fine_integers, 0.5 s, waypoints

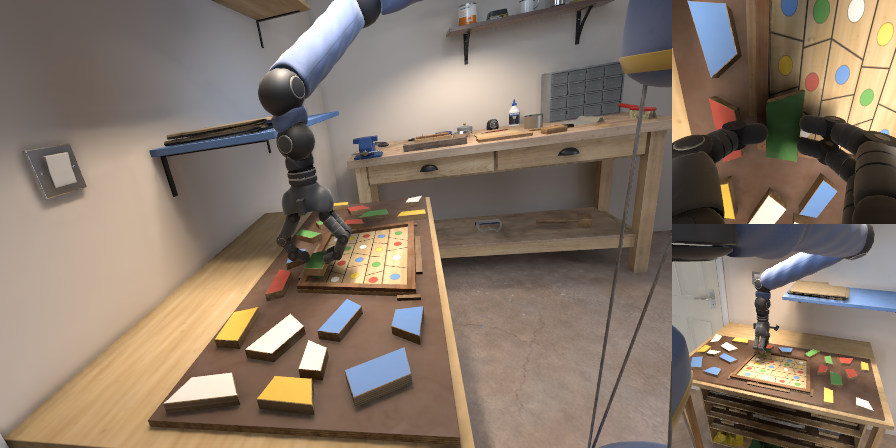R 728 -311 63, 1 0 -100, -95 31 -1, 35, tips 0 -30 159, 15 27 160, -15 27 161. Base. Camera 718 419 388, -6 -94 -32, -98 11 -16
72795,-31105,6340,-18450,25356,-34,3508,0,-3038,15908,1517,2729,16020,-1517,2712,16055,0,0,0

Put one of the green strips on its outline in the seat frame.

72670,-31384,5426,-18562,25281,-8,2028,0,-2331,15597,1517,2147,15814,-1517,2025,15764,1,-4,-1
